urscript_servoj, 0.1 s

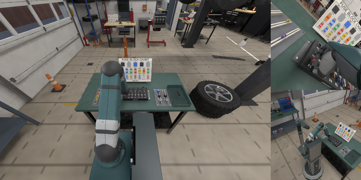R joints 93 42 115 -14 0, 44 -543 53, 0 0 -100, -6 -100 0, 6, tips 17 32 106, 18 61 108, 6 45 62. Torso joints 745. Base. Head -90 47. Camera -60 92 817, 0 -69 -73, -100 0 0
servoj([1.6278, 0.7402, 2.0026, -0.2501, -0.0014])
rq_move(239)
set_thumb([0.017, 0.032, 0.106])
set_index([0.018, 0.061, 0.108])
set_middle([0.006, 0.045, 0.062])
set_torso([0.745])
set_base([0.000, 0.000, 0.0000])
set_head([-1.5701, 0.8141])

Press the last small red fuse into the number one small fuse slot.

servoj([1.6286, 0.7372, 1.9995, -0.2412, -0.0040])
rq_move(222)
set_thumb([0.017, 0.027, 0.107])
set_index([0.018, 0.065, 0.108])
set_base([0.000, 0.000, -0.0001])
